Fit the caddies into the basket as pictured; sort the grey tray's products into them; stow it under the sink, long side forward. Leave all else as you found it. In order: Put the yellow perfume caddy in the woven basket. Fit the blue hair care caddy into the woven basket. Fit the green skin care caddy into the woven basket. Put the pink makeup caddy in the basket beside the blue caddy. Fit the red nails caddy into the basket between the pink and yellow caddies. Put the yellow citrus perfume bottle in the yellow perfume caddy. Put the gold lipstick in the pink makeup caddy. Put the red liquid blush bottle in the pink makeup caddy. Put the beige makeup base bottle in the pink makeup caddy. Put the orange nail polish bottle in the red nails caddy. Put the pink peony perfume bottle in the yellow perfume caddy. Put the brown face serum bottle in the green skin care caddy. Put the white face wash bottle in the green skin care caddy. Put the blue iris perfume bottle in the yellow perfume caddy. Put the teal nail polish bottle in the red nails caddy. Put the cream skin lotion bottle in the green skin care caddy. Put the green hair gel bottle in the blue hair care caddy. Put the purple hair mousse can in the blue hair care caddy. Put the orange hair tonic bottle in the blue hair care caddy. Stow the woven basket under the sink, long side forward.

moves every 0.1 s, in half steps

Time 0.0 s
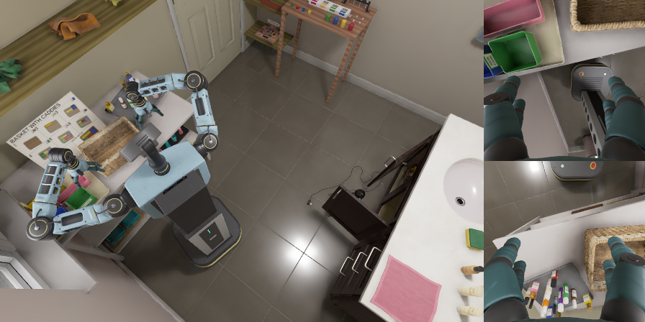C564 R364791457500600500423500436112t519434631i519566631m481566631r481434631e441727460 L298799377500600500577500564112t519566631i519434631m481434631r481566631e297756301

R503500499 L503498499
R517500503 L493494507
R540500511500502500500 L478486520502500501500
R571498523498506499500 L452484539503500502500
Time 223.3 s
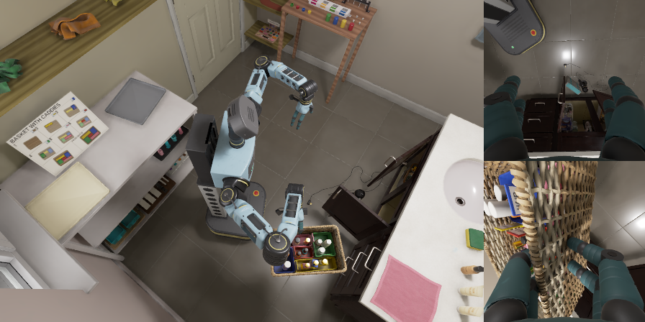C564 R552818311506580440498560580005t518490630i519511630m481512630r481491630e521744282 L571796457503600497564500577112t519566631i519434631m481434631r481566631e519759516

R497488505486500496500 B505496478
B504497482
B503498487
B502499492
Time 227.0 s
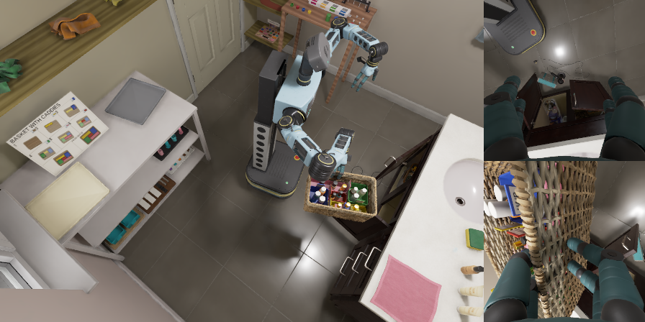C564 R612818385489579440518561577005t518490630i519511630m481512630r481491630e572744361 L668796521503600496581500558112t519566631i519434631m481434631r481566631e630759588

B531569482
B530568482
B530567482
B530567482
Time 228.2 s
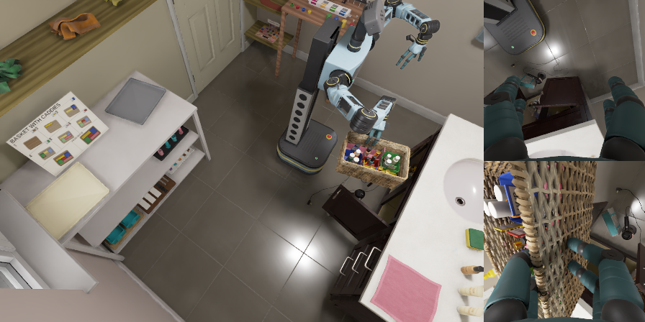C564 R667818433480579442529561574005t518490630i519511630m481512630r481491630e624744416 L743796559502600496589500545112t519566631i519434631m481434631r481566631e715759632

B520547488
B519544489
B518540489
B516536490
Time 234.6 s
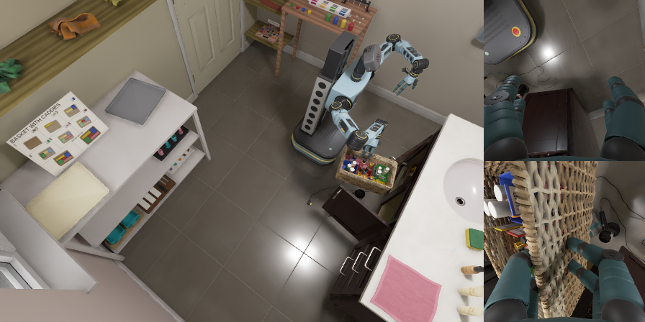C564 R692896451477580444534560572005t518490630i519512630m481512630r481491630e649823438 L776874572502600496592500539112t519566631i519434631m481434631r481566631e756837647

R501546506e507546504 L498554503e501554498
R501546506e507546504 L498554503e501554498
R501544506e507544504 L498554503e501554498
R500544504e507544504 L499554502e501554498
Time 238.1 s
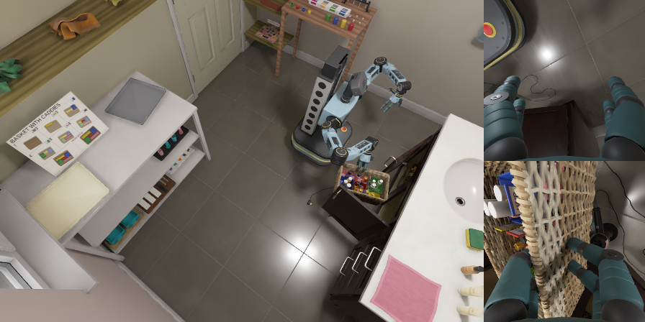C564 R696933441484581444528559576005t518490630i519511630m481512630r481491630e639871438 L775923572502600496592500540112t519566631i519434631m481434631r481566631e756887647

R541434460486502500500
R541438460486506500500
R541440457486510500500
R540452454484514499500e534486507
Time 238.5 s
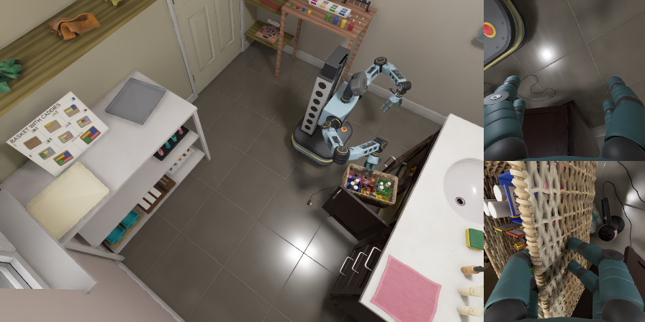C564 R703924433482581444530558576005t518490630i519511630m481512630r481491630e642868439 L775923572502600496592500540112t519566631i519434631m481434631r481566631e756887647

R540466450484516499500e540488508
R543478446484518499500e544492508
R543486446485518502500e548492511
R542490448485514502500e548496511
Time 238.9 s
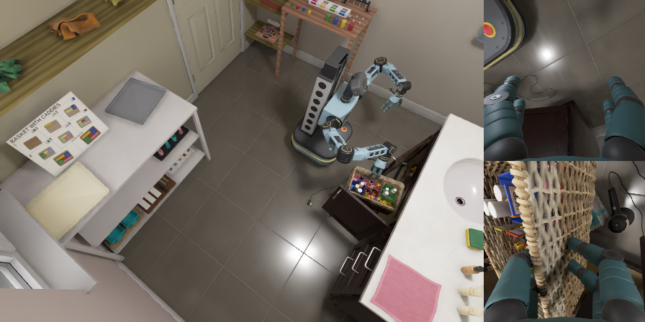C564 R711921423476581446538559572005t518490630i519511630m481512630r481491630e649868440 L775923572502600496592500540112t519566631i519434631m481434631r481566631e756887647

R542490451485510502500e545498511
R543490454e545502511
R542488458e544500513
R543488461486496500500e541500514
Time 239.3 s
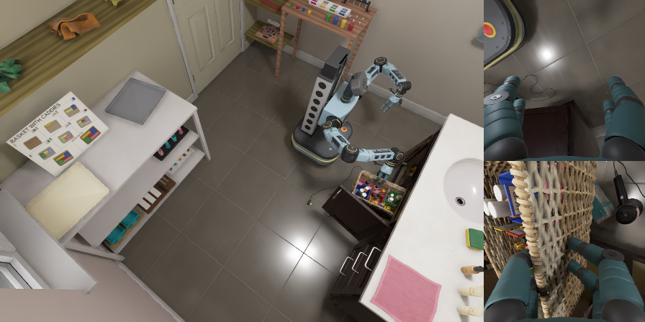C564 R718921414473581448541559570005t518490630i519511630m481512630r481491630e656868441 L775923572502600496592500540112t519566631i519434631m481434631r481566631e756887647

R544488464486494500500e538500514
R544488466485490502500e538502514
R544488471485486502500e537504513
R543488472485482502500e529502513
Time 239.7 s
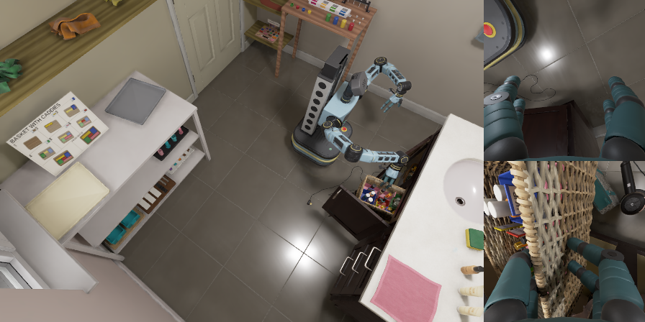C564 R725921407476581446537559572005t518490630i519511630m481512630r481491630e662870443 L775923572502600496592500540112t519566631i519434631m481434631r481566631e756887647

R539488475486476500500e521502508
R536486473486472500500e509500505
R531486472484466499500
R527488472484464499500
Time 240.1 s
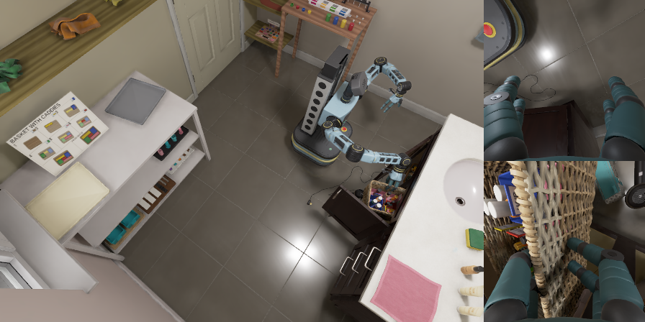C564 R732921402485581443526558577005t518490630i519511630m481512630r481491630e664870443 L775923572502600496592500540112t519566631i519434631m481434631r481566631e756887647

R524488473486462500500
R519486474486462500500
R516486474485460498500
R511486474485460498500
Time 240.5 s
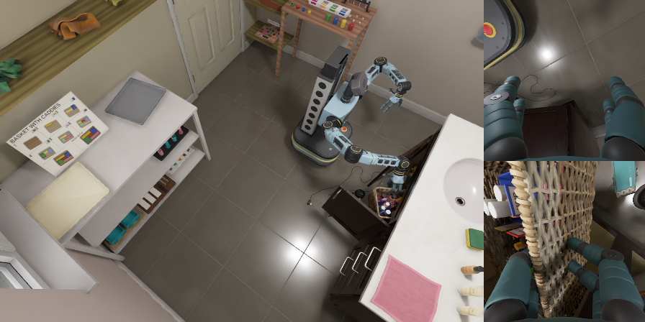C564 R736921396499581442507558581005t518490630i519511630m481512630r481491630e661871442 L776923572502600496592500540112t519566631i519434631m481434631r481566631e756887647

R507488474486462496500
R503494472486462496500
R502502471486462496500
R500512465486462496500
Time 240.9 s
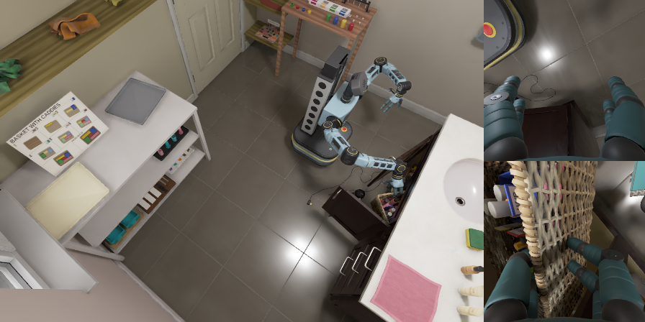C564 R737923391512581443488558580005t518490630i519511630m481512630r481491630e656873439 L775923572502600496592500540112t519566631i519434631m481434631r481566631e756887647

R500522462487462494500
R502532459488462493500
R503540457488462493500
R504544455488462493500
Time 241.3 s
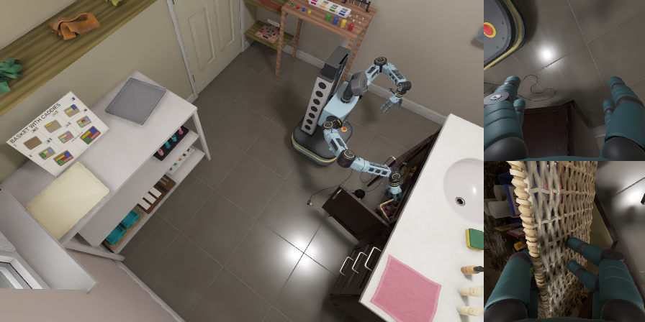C564 R738931383524582448470558576005t518490630i519511630m481512630r481491630e652878437 L775923572502600496592500540112t519566631i519434631m481434631r481566631e756887647

R505546458487462490500
R505544461487462490500
R507540466488462488500
R510532473488462488500
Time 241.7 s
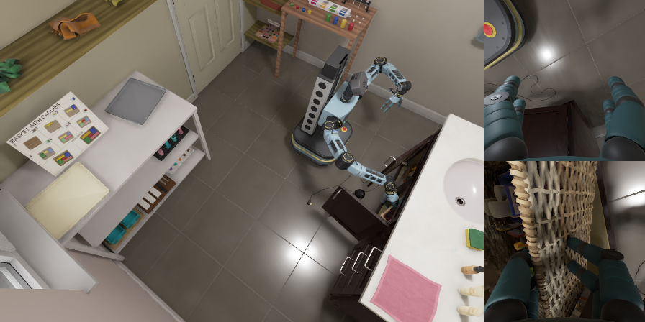C564 R739942376536582455453557567005t518490630i519511630m481512630r481491630e651885436 L775923572502600496592500540112t519566631i519434631m481434631r481566631e756887647

R515524479488464488500
R524512491491468488500
R531500503491474488500
R537490513491480488500
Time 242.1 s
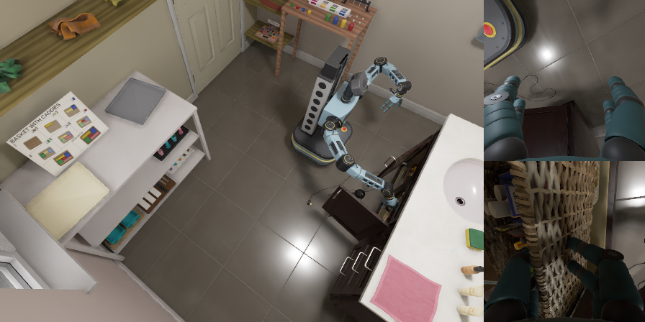C564 R742948375544582464440557556005t518490630i519511630m481512630r481491630e654890436 L775923572502600496592500540112t519566631i519434631m481434631r481566631e756887647

R538486521491486488500
R539486529492492486500
R537486532492494486500
R535486535494494482500
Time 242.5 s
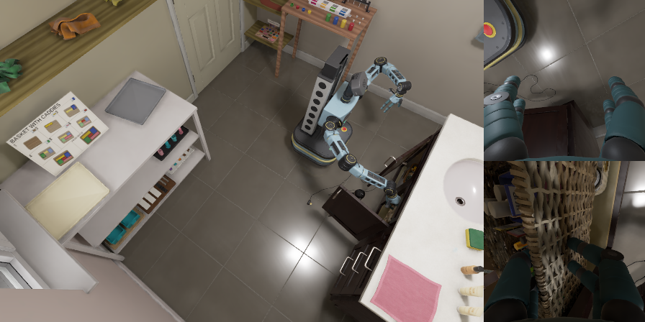C564 R749949379547582466436558551005t518490630i519511630m481512630r481491630e658890437 L776923572502600496592500540112t519566631i519434631m481434631r481566631e756887647

R532488536498496480500
R529494537
R526500537496498483500
R521508534
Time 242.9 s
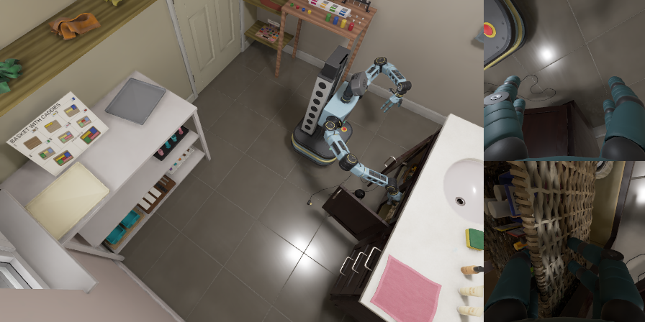C564 R755950386550580468437559550005t518490630i519511630m481512630r481491630e660891438 L776923572502600496592500540112t519566631i519434631m481434631r481566631e756887647

R518514532497498486500
R511520523
R507528516e514516504 Le501494498
R503544507e516524505 Le501496498
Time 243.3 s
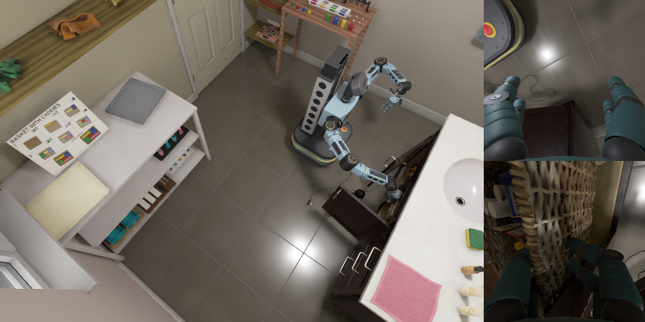C564 R758956391551581469437559550005t518490630i519511630m481512630r481491630e661892438 L776923572502600496592500540112t519566631i519434631m481434631r481566631e756887647

R500558500
R497570498
R497576498
R499578497
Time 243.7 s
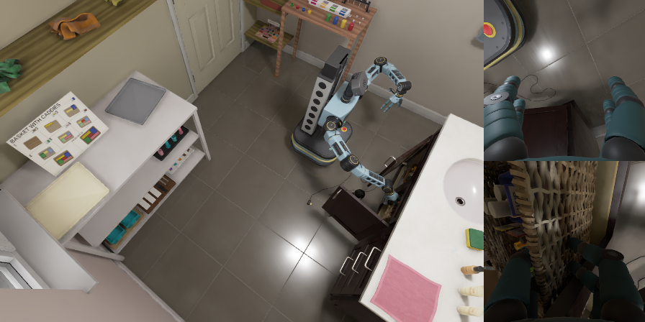C564 R758970392551581469437559550005t518490630i519511630m481512630r481491630e664899440 L776923572502600496592500540112t519566631i519434631m481434631r481566631e756887647

R498576496
R498564496
R499552494
R501534494
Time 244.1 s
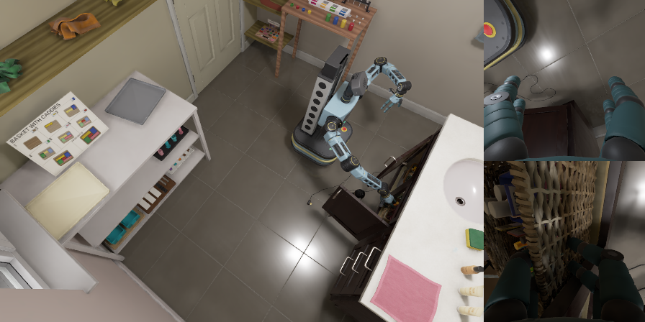C564 R758984392551581470437559550005t518490630i519512630m481512630r481491630e668907443 L776923572502600496592500540112t519566631i519434631m481434631r481566631e756887647

R501524494
R499518494
R503524492501500494500t500519489i500470482m500470482r500528482
R501518494t500507497i500489495m500489495r500510495
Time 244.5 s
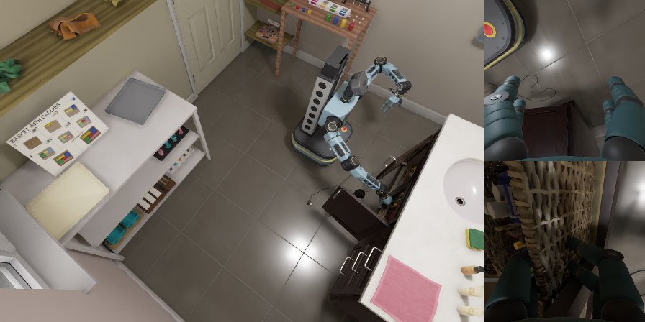C564 R758989391550581469436558550005t518490630i519511629m481512630r481491631e672912446 L775923572502600496592500540112t519566631i519434631m481434631r481566631e756887647

Rt500499500i500502500m500501500r500499500
Rt500497500i500504501m500503500r500497500
Rt500496500i500506501m500505500r500496500
Rt500492501i500508502m500508501r500491500
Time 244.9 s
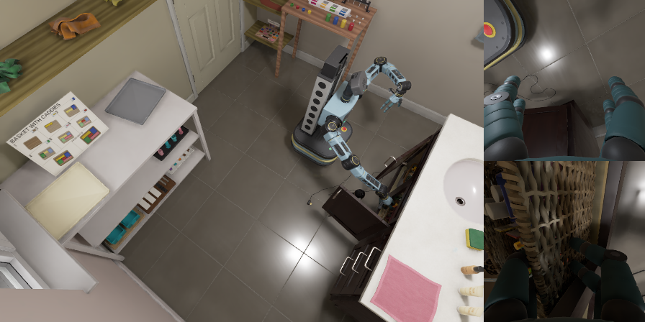C564 R758990391552580470438559551013t518486630i519515630m481516630r481487631e673914448 L775923572502600495592500539112t519566631i519434631m481434631r481566631e756886647

Rt500492501i500509501m500508501r500490500
Rt500493501i500508501m500507501r500493500
Rt500495500i500501500m500501500r500498500
Ri500498500m500498500
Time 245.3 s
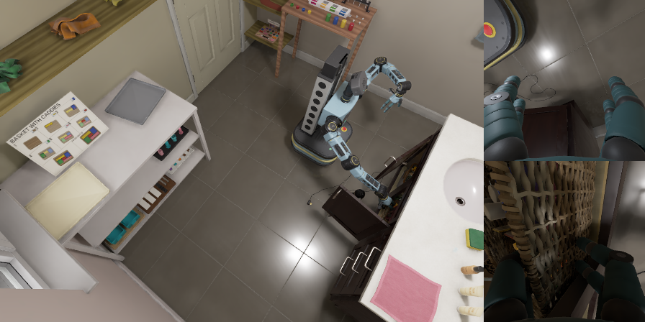C564 R758991391553579470438560551030t518477631i519523631m481523631r481479631e673915447 L775923572502600496592500540112t519566631i519434631m481434631r481566631e756886647

Rt501500500
Rt501501499i500497499m500497499r500503499
Rt500511497i500486495m500486495r500515495
Rt500518494i500476490m500476490r500525489
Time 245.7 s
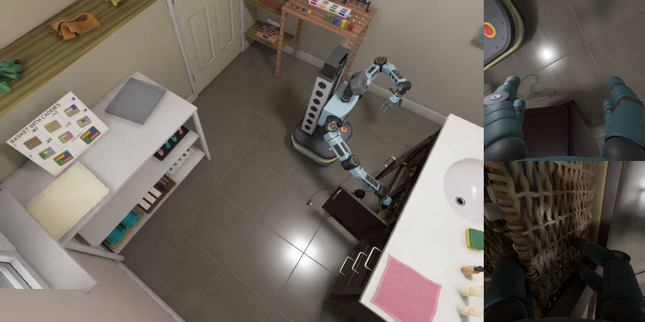C564 R758991391553579470438560551018t519481629i519515629m481514629r481486629e672915447 L775923572502600495592500540112t519566631i519434631m481434631r481566631e756886647

R499496502t500518494i500476489m500476489r500525489
R497482501t500508497i500487494m500487494r500513494 L500498500
R498460499t500500501i500494498m500494498r500507498
R498430496t500496502i500498499m500498499r500502499
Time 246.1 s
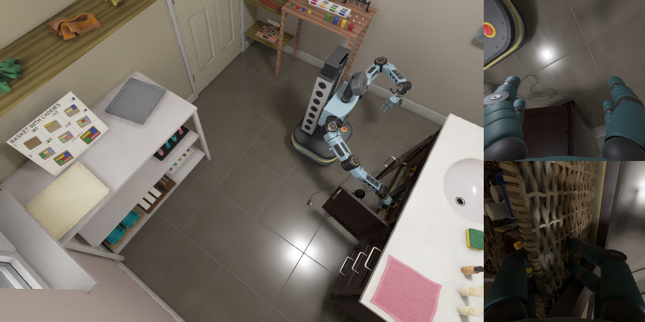C564 R758988391551581471437559551009t519487628i519512628m481512628r481488629e671913446 L776923572502600496592500539112t519566631i519434631m481434631r481566631e756887647

R496404495t500494502i500502501m500501501r500499500
R487390499i500504501m500503501r500498500
R474384505499500497500t500496502i500508503m500507503r500491502e440420460
R444398522i500508503m500508503e412418460
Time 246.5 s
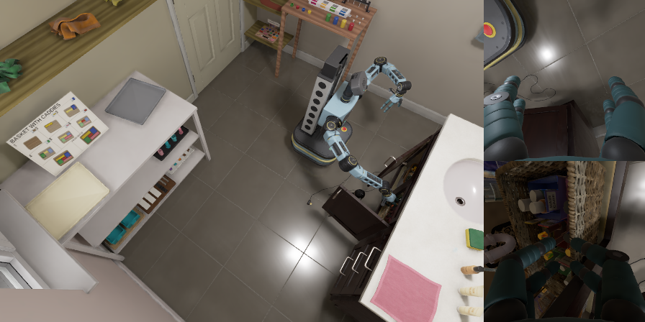C564 R755969391553579469439561551020t519481630i519517630m481517630r481484630e663900439 L776923572502600496592500540112t519566631i519434631m481434631r481566631e756887647

R415422542t500492501i500511502m500512502r500488502
R394444557t500481501i500520501m500520501r500480501
R389458565i500517500
R387464569
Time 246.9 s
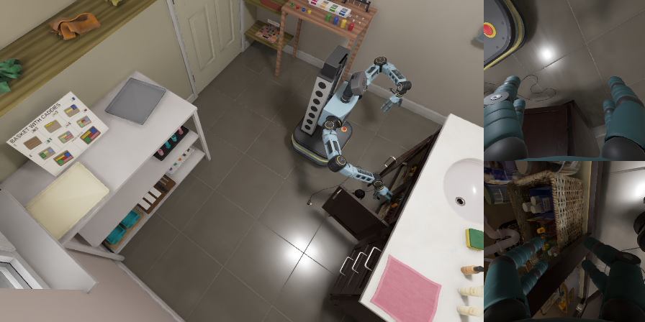C564 R737959400553579469439561551055t519464632i519535631m481535632r481466631e641890434 L776923572502600496592500539112t519566631i519434631m481434631r481566631e756887647

R390466568
R405470559m500502499
R427476546
R457486528r500499500
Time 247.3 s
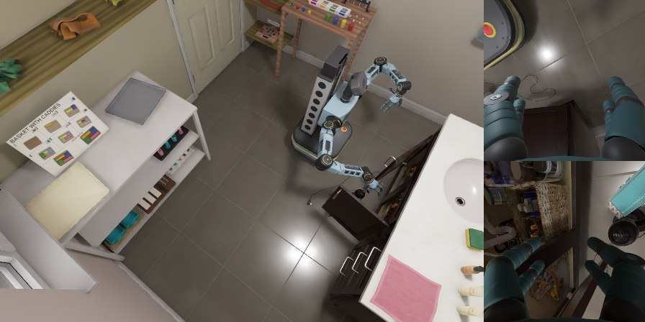C564 R721954410553579469439561551060t519462632i519538631m481538631r481462631e620890437 L776923572502600496592500540112t519566631i519434631m481434631r481566631e756887647

R480494513
hold
hold
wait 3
R502500501
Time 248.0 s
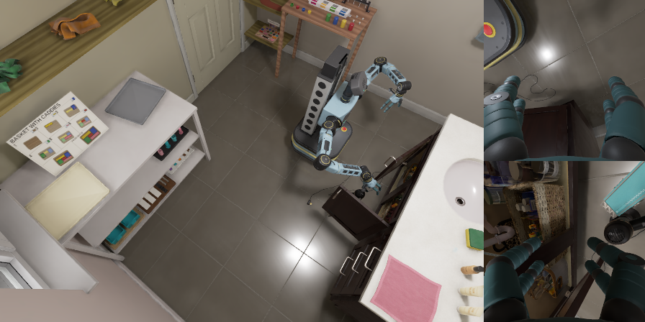C564 R720954411553579470439560551060t519462632i519538631m481538631r481462631e618891437 L776923572502600496592500540112t519566631i519434631m481434631r481566631e756887646

hold
hold
hold
hold
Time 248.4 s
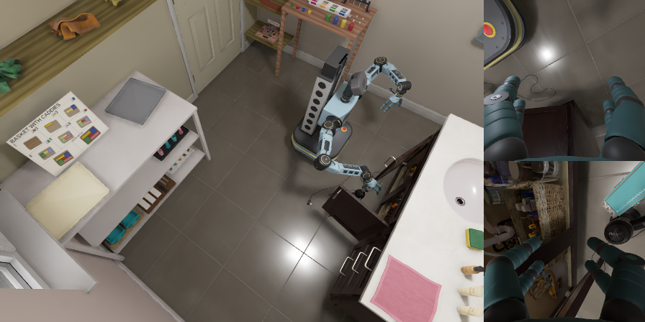C564 R720954411553579470439560551060t519462632i519538631m481538631r481462631e618891437 L776923572502600496592500540112t519566631i519434631m481434631r481566631e756887647

hold
hold
hold
hold
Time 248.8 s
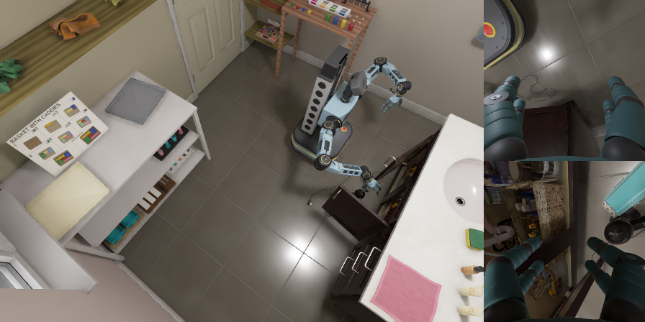C564 R720954411553579470439560551060t519462632i519538631m481538631r481462631e618891437 L776923572502600496592500540112t519566631i519434631m481434631r481566631e756887647

hold
hold
hold
hold
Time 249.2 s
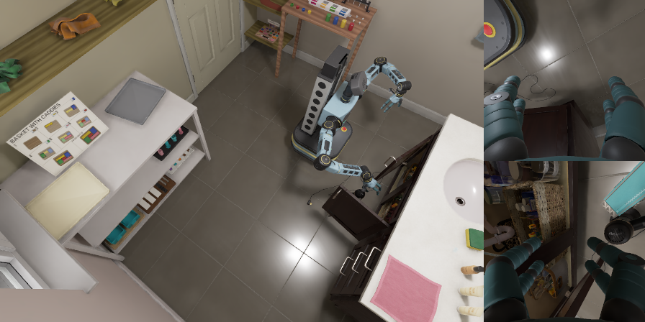C564 R720954411553579470439560551060t519462632i519538631m481538631r481462631e618891437 L776923572502600496592500540112t519566631i519434631m481434631r481566631e756887647

done
